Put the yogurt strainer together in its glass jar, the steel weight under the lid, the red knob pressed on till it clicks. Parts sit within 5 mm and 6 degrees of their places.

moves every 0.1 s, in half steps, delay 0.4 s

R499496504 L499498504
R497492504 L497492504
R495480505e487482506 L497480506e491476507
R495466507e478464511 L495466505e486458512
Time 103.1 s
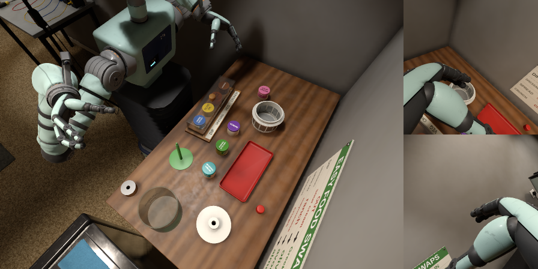C558 R446583309594513469474471408080t513490603i518589604m503590605e376648331 L517601391515551415412468465081t513510603i518411604m503411605e536578474

R495454507498500498500e478452511 L495452507498500498500e484450512
R495446505e483444506 L497448506e484452512
R499448504e488444502 L499450504e486454510
R502456502e491452505 L502456502e491460509
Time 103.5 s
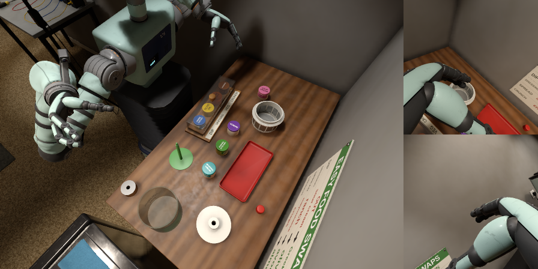C558 R446579309594513470474471408080t513490603i518589604m503590605e374643332 L517597391515551415412468465081t513510603i518411604m503411605e534573476

R502460502e491458505 L502460502e491462507
R500462502e493462505 L500464502e491464505
R499464504e495464505 L499464504e493464505
R499458504e495458503 L499458504e493460505
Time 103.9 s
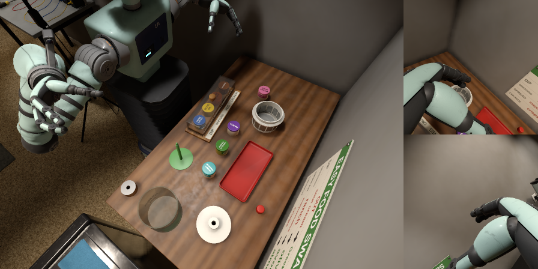C558 R445569310595512469474471408080t513490603i518589604m503590605e371634333 L516588392516550415411469465081t513510603i518411604m503411605e532564478

R499458504e495456503 L499458504e493460505
R499460504e495460503 L499462504e493462503
R502460502e498460502 L502462502e493462503
R502460502500500502500e498460502 L502462502e493460503
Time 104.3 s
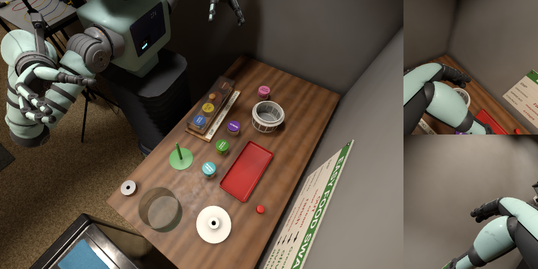C558 R445560309594512469474471408080t513490603i518589604m503590605e369622334 L516578392516550415411469465081t513510603i518411604m503411605e529554480

R502462502e497462504 L502464502e493460503
R502470502e499472506 L502470502500500502500e496462501
R499482504e501486504 L502482502e498474502
R499492504
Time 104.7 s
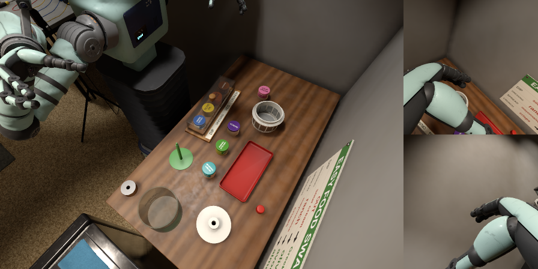C558 R446552309594512469474471408080t513490603i518589604m503590605e368615334 L516571391516550415412469465081t513510603i518411604m503411605e528547481

L499500504
hold
R499494504
hold
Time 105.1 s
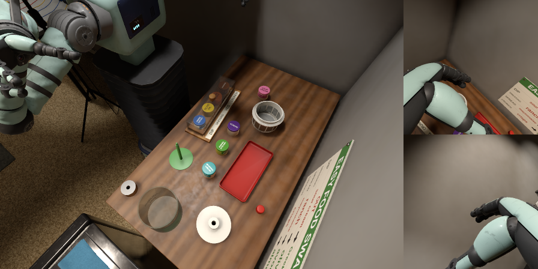C558 R446548309594513469474471408080t513490603i518589604m503590605e368609335 L517567391515551415412468465081t513510603i518411604m503411605e527539482

R505494507500498500500t500505501i500495501m500495500
R523492509499492504500t500510501i500490501m500489500
R547492513499486506500t500511501i500487501m500488500
R570492518499478508500t500512500i500489500m500488500
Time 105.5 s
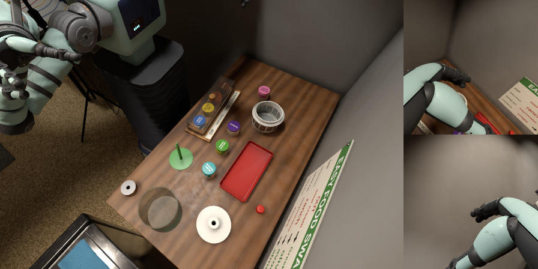C558 R446548309594513469474471408080t513490603i518589604m503590605e368609335 L517567391515551415412468465081t513510603i518411604m503411605e527539482

R585496527496472512500t500511500i500489500m500488500
R596502534496470514500t500511500i500490500m500488500
R599508541496470514500t500512500i500489500m500488500
R597514545494470511500t500511500i500495500m500495500
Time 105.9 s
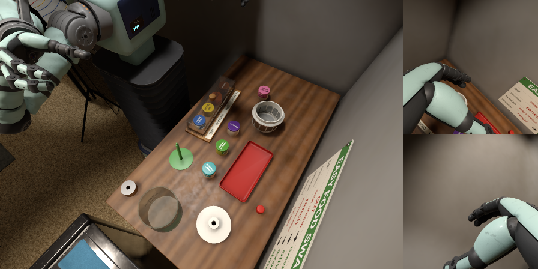C558 R454547311596516477482470406065t513500605i518577606m503578605e369606334 L517567391515551415412468465081t513510603i518411604m503411605e527539482

R592522548494470511500t500503500i500494500m500495500
R590528550494470513500t500503500m500496500e536454487
R587534551494472513500t500504499i500495499m500497499e551470481
R585538553494474513500t502521494i500486496m500493498e566498479
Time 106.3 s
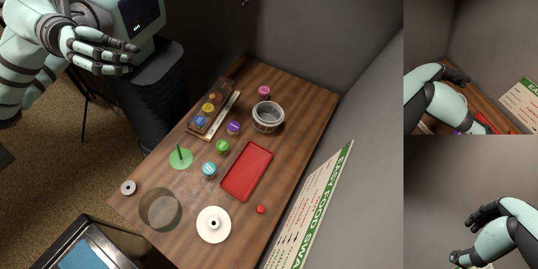C558 R475550318597525497506467406037t513514605i518564606m503564605e374594330 L517567391515551415412468465081t513510603i518411604m503411605e527539482

R583544555494474513500t500502500i500498500m500499500e580526479
R580548558494476511500t500496501i500504501m500501501e585536484
R578552560494476511500t499491502
R572554561494476513500
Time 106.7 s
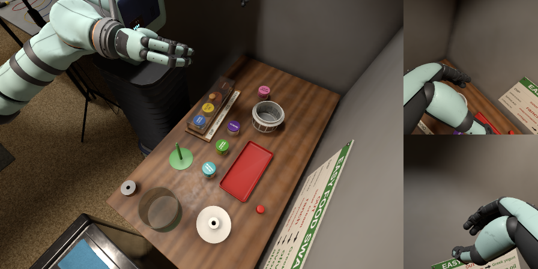C558 R495558329593535516528465411026t513520604i518558605m504559605e382585326 L517567391515551415412468465081t513510603i518411604m503411605e527539482

R568560561494478513500
R566564560494480513500
R564566560494482513500
R560568559494482511500
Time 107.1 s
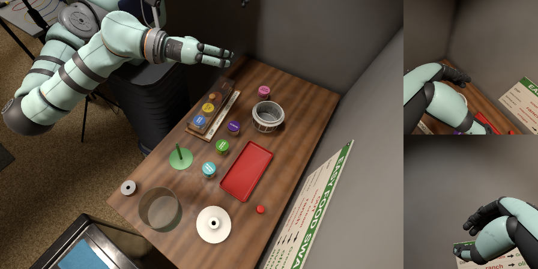C558 R512569341585544530547465419025t513521604i518558605m503559605e400591323 L517567391515551415412468465081t513510603i518411604m503411605e527539482

R556572559494484511500
R552574556492486513500
R548576556492486513500
R545578553494486511500
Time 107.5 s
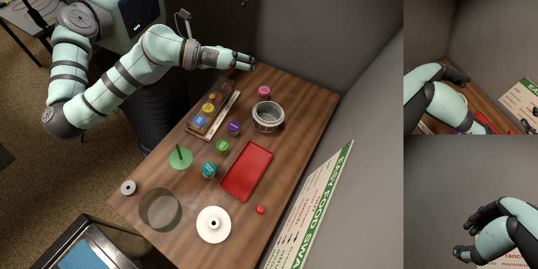C558 R526585353575553539561467428027t513520604i518559605m503559605e416599324 L517567391515551415412468465081t513510603i518411604m503411605e527539482

R543582553494488511500
R539584550494490513500
R535586550494490513500e540526528
R531588547494492513500e536526530
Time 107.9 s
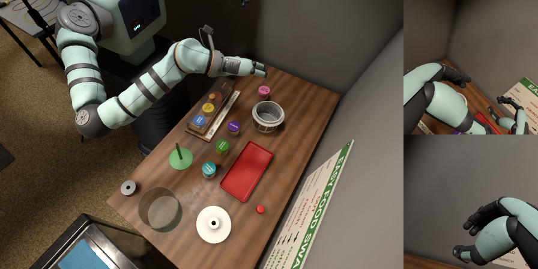C558 R538602365565562544572470438027t513520604i518559605m503559605e428607329 L517567391515551415412468465081t513510603i518411604m503411605e527539482

R528592545496492514500e533530533
R524592542496494514500e531532537
R520594539494494513500e529532539
R517596537494496513500e525532538
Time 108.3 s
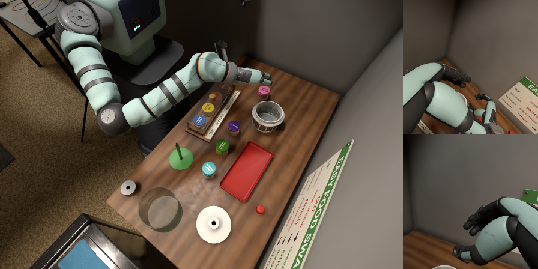C558 R547625377553571546580475446027t513520604i518559605m503559605e440616337 L517567391515551415412468465081t513510603i518411604m503411605e527539482

R511594534496498512500e521530537
R508586529496498512500
R503570523497498510500
R500550514499500506500
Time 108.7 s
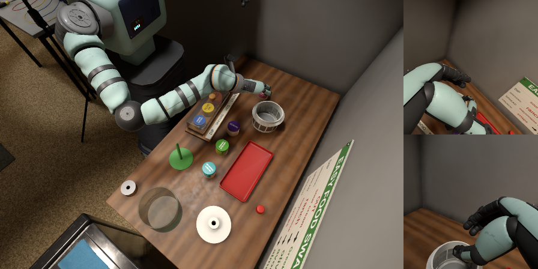C558 R552644385544577546585481450027t513520604i518559605m503559605e444621343 L517567391515551415412468465081t513510603i518411604m503411605e527539482

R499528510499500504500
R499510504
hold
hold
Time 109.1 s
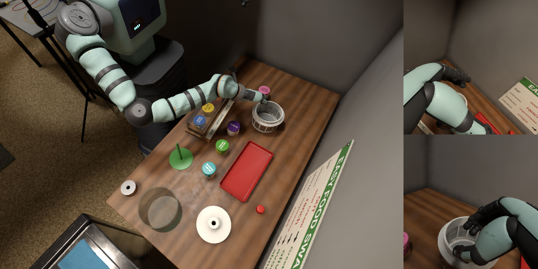C558 R553663390538581545586487452027t513520604i518559605m503559605e448627351 L517567392515551415412468465081t513510603i518411604m503411605e527539482

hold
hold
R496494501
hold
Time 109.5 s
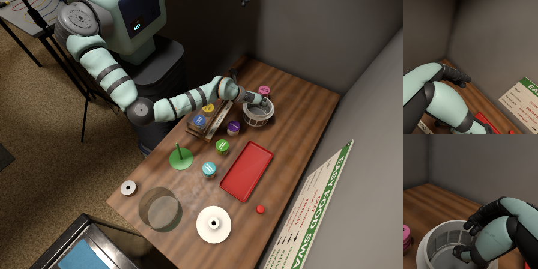C558 R553665391537581545587488452027t513520604i518559605m503559605e449628352 L517567391515551415412468465081t513510603i518411604m503411605e527539482

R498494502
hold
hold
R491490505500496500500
